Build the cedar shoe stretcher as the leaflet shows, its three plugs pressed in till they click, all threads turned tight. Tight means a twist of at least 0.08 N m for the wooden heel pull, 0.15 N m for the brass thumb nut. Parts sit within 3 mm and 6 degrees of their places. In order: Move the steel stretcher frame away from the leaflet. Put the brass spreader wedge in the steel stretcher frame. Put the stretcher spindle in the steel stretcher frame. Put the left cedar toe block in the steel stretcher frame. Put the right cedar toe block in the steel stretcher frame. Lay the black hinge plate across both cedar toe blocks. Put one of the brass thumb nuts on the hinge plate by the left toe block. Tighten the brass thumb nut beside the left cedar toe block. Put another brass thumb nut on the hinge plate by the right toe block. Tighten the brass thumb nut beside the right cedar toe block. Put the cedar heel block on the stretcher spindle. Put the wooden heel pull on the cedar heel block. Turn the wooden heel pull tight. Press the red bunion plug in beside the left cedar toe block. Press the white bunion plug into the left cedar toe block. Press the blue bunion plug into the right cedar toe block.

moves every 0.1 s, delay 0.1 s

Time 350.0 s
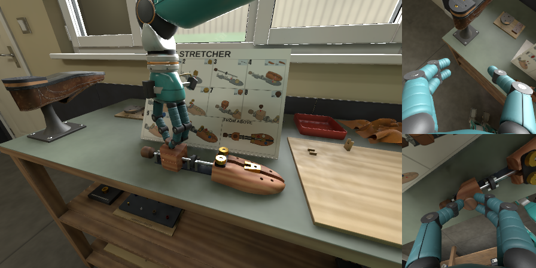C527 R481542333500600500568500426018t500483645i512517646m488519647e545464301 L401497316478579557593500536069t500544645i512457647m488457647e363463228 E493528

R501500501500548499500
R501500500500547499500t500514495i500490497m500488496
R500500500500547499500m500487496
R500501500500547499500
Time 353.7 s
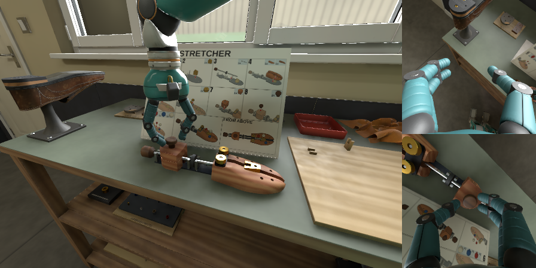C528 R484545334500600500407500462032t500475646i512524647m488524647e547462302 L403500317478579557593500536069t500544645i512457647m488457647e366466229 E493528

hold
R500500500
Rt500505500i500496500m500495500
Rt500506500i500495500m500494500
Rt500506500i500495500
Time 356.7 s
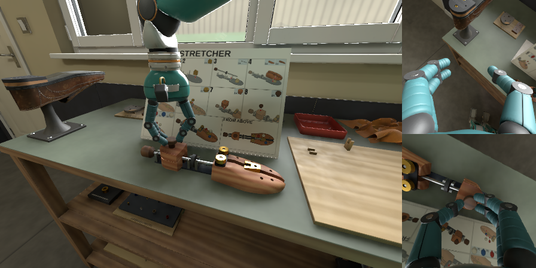C528 R484545334500600500401500488019t500482646i512517646m488519647e546462302 L403500317478579557593500536069t500544645i512457647m488457647e366466229 E493528

Rt500497500i500503500m500503500
Ri500503500m500503500
Rm500501500
Rt500499500
hold
Rt500499500
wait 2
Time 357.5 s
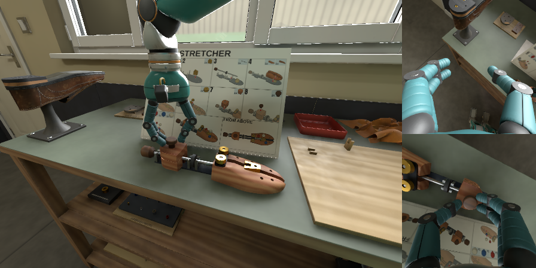C528 R484545334500600500401500488026t500478646i512521647m488522647e546462302 L403500317478579557593500536069t500544645i512457647m488457647e366466229 E493528

R500496500
R500491500t500498500i500502500m500502500
R500484500
R500480500t500496500i500504500m500503500
R499479500
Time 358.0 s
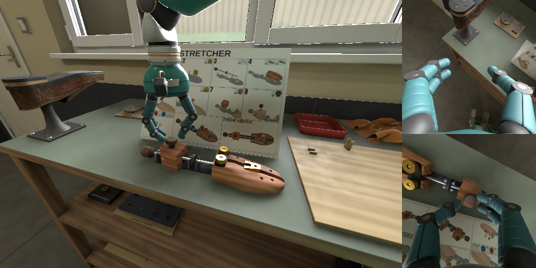C528 R484540334500600500401500488030t500476646i512523647m488523647e547458302 L403500317478579557593500536069t500544645i512457647m488457647e366466229 E493528

R499481500m500502500
R500488500
hold
R500500500
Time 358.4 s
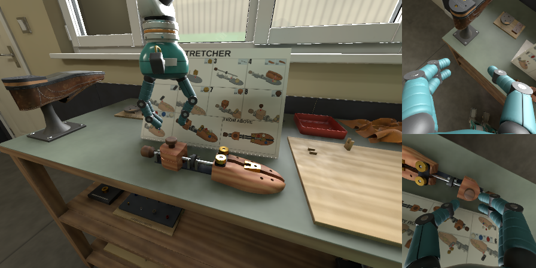C528 R484533334500600500401500488035t500474646i512525647m488525647e548455302 L403500317478579557593500536069t500544645i512457647m488457647e366466229 E493528

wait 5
Rt500497501i500503501m500502501
Rt500486504i500514503m500514503
Rt500471504i500530503m500531503
Rt500459500i500541500m500537500
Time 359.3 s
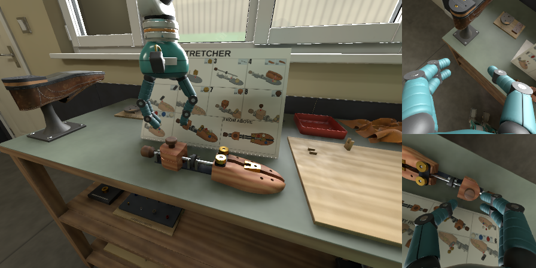C528 R484533334500600500401500488061t500460649i512538650m488539650e548455302 L403500317478579557593500536069t500544645i512457647m488457647e366466229 E493528

Rt500468497m500535497
Ri500522496m500522496
Rt500490497
hold
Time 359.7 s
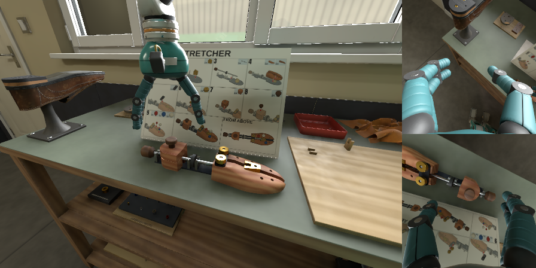C528 R484533334500600500401500488126t500428647i512572647m488572647e548455302 L403500317478579557593500536069t500544645i512457647m488457647e366466229 E493528

hold
hold
R503486502t500509500i500492500m500492500
R508471505t500512500i500488500m500489500
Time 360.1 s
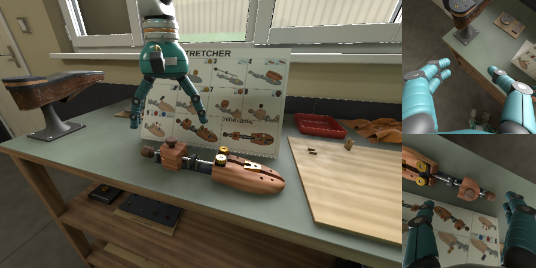C528 R484531334500600500401500488126t500427646i512572647m488572647e548454301 L403500317478579557593500536069t500544645i512457647m488457647e366466229 E493528

R519460511t500511500i500489500m500489500
R530458517t500508499i500490499m500490499
R540462521t500507499i500489499m500490499
R546469523t500506500i500489500m500489500
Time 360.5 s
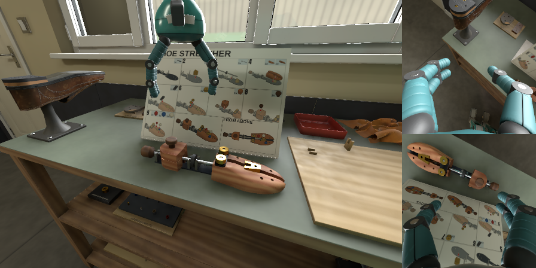C528 R496514341500600500401500488099t500440646i512557647m488557647e558445301 L403500317478579557593500536069t500544645i512457647m488457647e366466229 E493528

R551474522t500506500i500488500m500488500
R554479521500499500500t500507500i500487496m500488497
R556484518502497500500t500508500i500488492m500488493
R556487516505494501500t500508500i500487485m500487486
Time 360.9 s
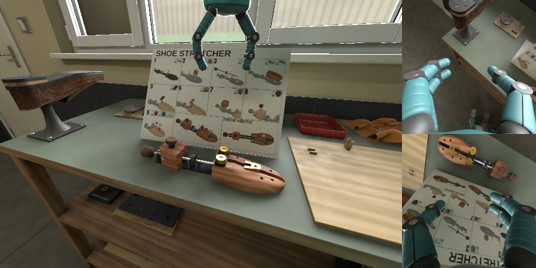C528 R519504350499600501401500486076t500448646i512541643m488542644e574442298 L403500317478579557593500536069t500544645i512457647m488457647e366466229 E493528

R554490512510490501500t500508498i500489488m500488487
R551493508516488501500t500509494i500489492m500490491
R547495505519488499500t500509490i500490497m500490496e552491473
R544496503520487497500t500511487i500489499m500490499e548493470
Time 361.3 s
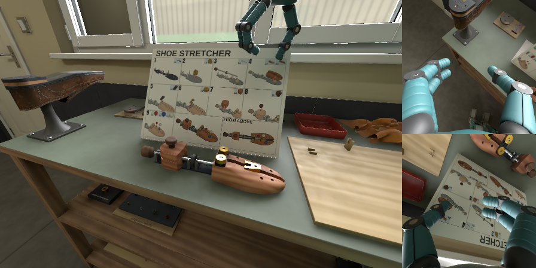C528 R542501354497597522405504470051t500460640i512527631m488528631e597438289 L403500317478579557593500536069t500544645i512457647m488457647e366466229 E493528

R542497501520487495500t500511489i500495500m500495500e544497469
R543499500519487493500t500509493i500495500m500495500
R545500499516486490500t500507498i500497500m500496500
R548502498512486488500t500506500i500497500
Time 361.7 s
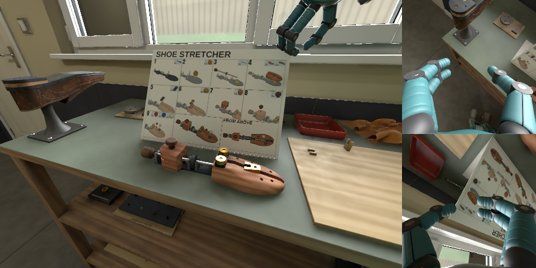C527 R559497353499588548414524455031t500472629i512520631m488520631e613436274 L401498316478579557593500536069t500544645i512457647m488457647e363463228 E493528

R549502496506486486500t500505500
R549503494499486485500
R549503493492485487500t500507497i500496498m500496498
R546504493486486490500t500503500i500499500m500499500
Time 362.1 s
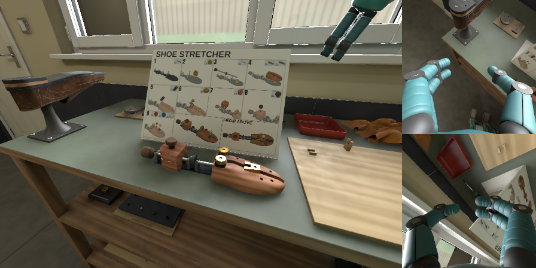C527 R581498351506587549433540437023t500477629i512518630m488518630e622438264 L401497316478579557593500536069t500544645i512457647m488457647e363463228 E493528

R543504492482486492500t500504499i500496499m500496499e501498495
R541505491480486495500t500501501i500502501m500502501
R539506490479487498500
R540508488479487500500m500502501
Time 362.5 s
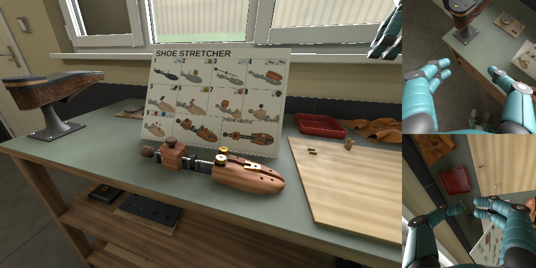C528 R602504348506597524451523416019t500480629i512517630m488517630e625441265 L403500317478579557593500536069t500544645i512457647m488457647e366466229 E493528

R543511485481486502500
R545514482484487504500
R548518478490490503500
R549521474496494501500
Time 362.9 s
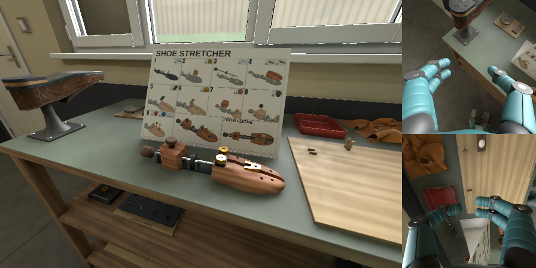C528 R621510339500600501467501406020t500480629i512518631m488518631e626444265 L403500317478579557593500536069t500544645i512457647m488457647e366466229 E493528

R548525471
R545529471
R541535471
R537540472
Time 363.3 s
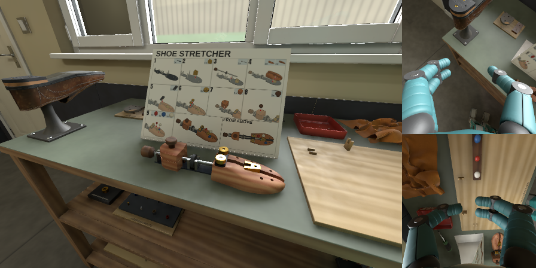C528 R639521328500600500469500405020t500480629i512518631m488518631e631447257 L403500317478579557593500536069t500544645i512457647m488457647e366466229 E493528

R530546475
R524549479
R516545486e499509506
R508537492
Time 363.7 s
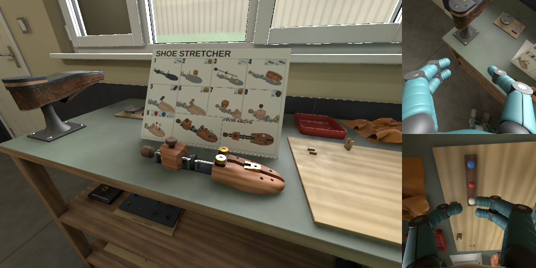C528 R652543317500600499469499405020t500480629i512518631m488518631e634452253 L403500317478579557593500536069t500544645i512457647m488457647e366466229 E493528

R503527497
R502519498
R500509500
hold
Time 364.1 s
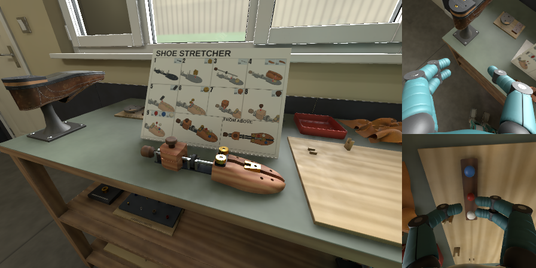C528 R653552316500600500469500405020t500480629i512518631m488518631e634454256 L403500317478579557593500536069t500544645i512457647m488457647e366466229 E493528

hold
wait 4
R500502499
R501506497
R501510497
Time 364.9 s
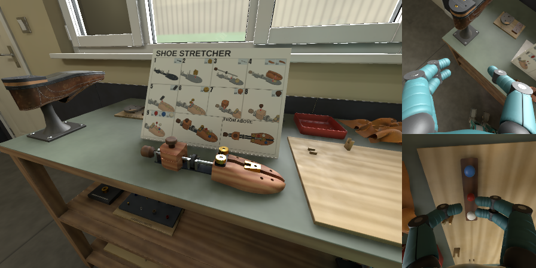C528 R653552316500600500469500405020t500480629i512518631m488518631e634455256 L403500317478579557593500536069t500544645i512457647m488457647e366466229 E493528

R501512498
R501511499
R500508499
R500505500
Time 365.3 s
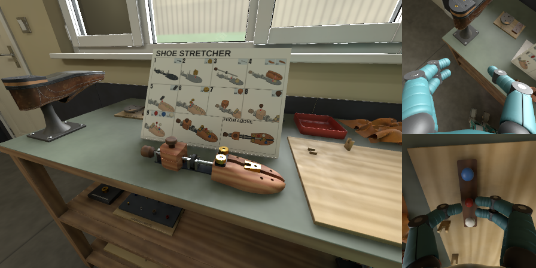C528 R654557315500600500469500405020t500480629i512518631m488518631e633456257 L403500317478579557593500536069t500544645i512457647m488457647e366466229 E493528

R500504500
hold
R500501500
hold
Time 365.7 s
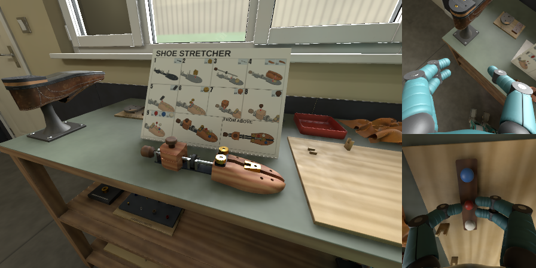C528 R653558315500600500469500405020t500480629i512518631m488518631e633457258 L403500317478579557593500536069t500544645i512457647m488457647e366466229 E493528

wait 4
Rt500506500i500495500m500495500
hold
Ri500495500m500495500
Rt500503500i500495500m500495500
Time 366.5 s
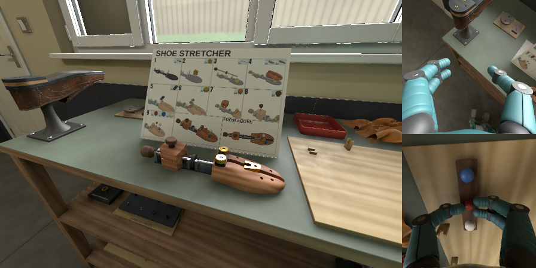C528 R653558315500600500469500405011t500486629i512514631m488514631e633457258 L403500317478579557593500536069t500544645i512457647m488457647e366466229 E493528

Rt500503500i500495500m500495500
Rt500498500i500495500m500495500
Ri500495500m500495500
Ri500494500m500494500
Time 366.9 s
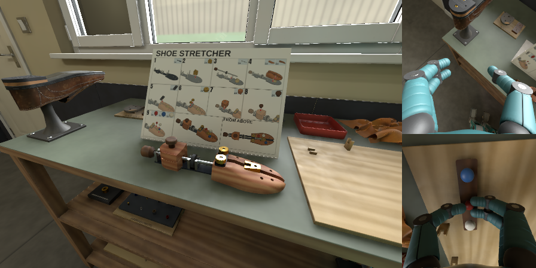C528 R653558315500600500469500405007t500486630i512510631m488509631e633457258 L403500317478579557593500536069t500544645i512457647m488457647e366466229 E493528

Rt500502499i500499499m500499499
Rt500505498i500498498m500498498
hold
Rt500505498i500497498m500496498
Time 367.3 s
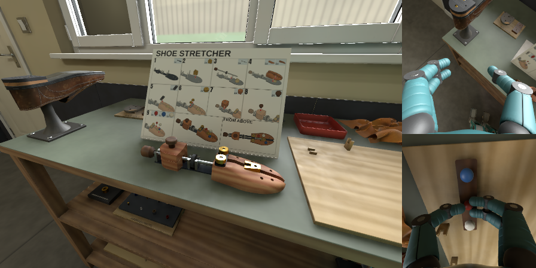C528 R654558315500600500469500405006t500486629i512509631m488508631e633457258 L403500317478579557593500536069t500544645i512457647m488457647e366466229 E493528

Rt500505498i500496498
Rt500506497i500495497m500495497
R500499500
R500497500
R500493500t500507497i500494497m500494497
R500491500
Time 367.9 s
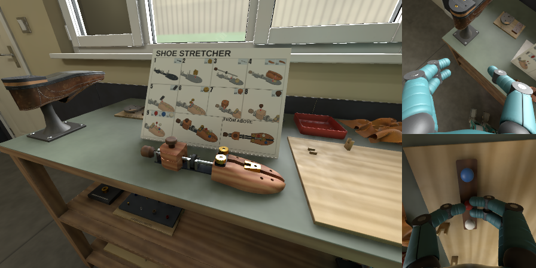C528 R653557315500600500469500405006t500486629i512509631m488508631e634456257 L403500317478579557593500536069t500544645i512457647m488457647e366466229 E493528

R500489500
R500486500
R500485500
R500485500
